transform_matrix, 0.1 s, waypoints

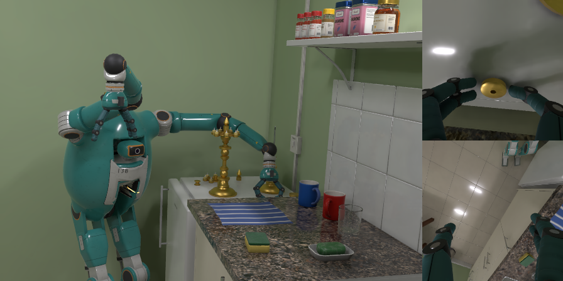R 510 -322 367, 0 0 -100, 0 100 0, 126, tips 0 -75 146, 12 74 147, -12 74 147. L 529 502 4, 27 -23 -93, 52 85 -6, 49, tips 0 34 130, 12 -32 131, -12 -33 132. Base. Camera 1891 -1204 633, -71 69 -17, 69 72 4
right matrix: -1.000 0.000 0.001 0.510 0.000 1.000 0.001 -0.322 -0.001 0.001 -1.000 0.367; gripper: 0.126; thumb: 0.000 -0.075 0.146; index: 0.012 0.074 0.147; middle: -0.012 0.074 0.147
left matrix: -0.809 0.521 0.271 0.529 0.471 0.851 -0.230 0.502 -0.350 -0.059 -0.935 0.004; gripper: 0.049; thumb: 0.000 0.034 0.130; index: 0.012 -0.032 0.131; middle: -0.012 -0.033 0.132
base: 0.000 0.000 0.000

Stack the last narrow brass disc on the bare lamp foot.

right matrix: -1.000 0.000 0.001 0.510 0.000 1.000 0.000 -0.321 -0.001 0.000 -1.000 0.367
left matrix: -0.816 0.510 0.273 0.529 0.462 0.858 -0.223 0.502 -0.349 -0.056 -0.936 0.003; gripper: 0.039; thumb: 0.000 0.029 0.130; index: 0.012 -0.027 0.131; middle: -0.012 -0.028 0.131
